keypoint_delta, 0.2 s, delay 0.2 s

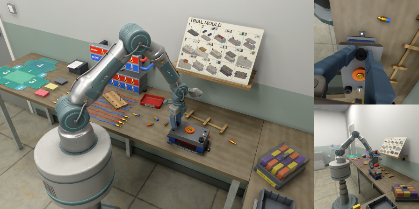R 138 942 1092, 6 100 6, 62 -8 78, 29. Camera 1059, 1 60 80, 100 -2 0

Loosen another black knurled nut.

R497499500521500507440502503
